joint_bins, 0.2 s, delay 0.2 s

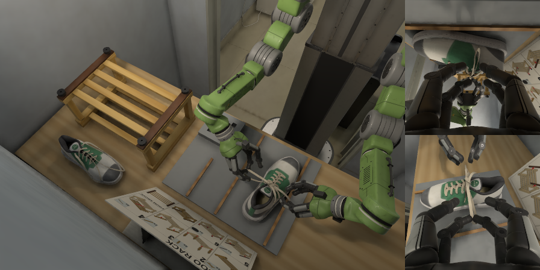R joints 5 -18 63 59 86 -118 53, 507 -53 125, 12 71 -69, 99 -16 0, 46, tips 19 -31 146, 18 31 146, -18 7 143, -18 -7 143. L joints 11 0 37 70 105 -141 -118, 510 95 127, 1 -74 -68, 100 1 0, 22, tips 18 19 146, 18 -19 146, -18 -8 147, -18 31 147. Torso joints 751. Base. Camera 878 60 1024, -38 -31 -87, -57 82 -4

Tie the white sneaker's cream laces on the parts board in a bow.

128 128 128 128 128 128 128 93 128 128 128 128 128 128 128 128 128 128 128 128 128 128 128 128 128 128 128 46 128 128 128 128 128 128 128 128 128 128 128 128 128 128 128 128
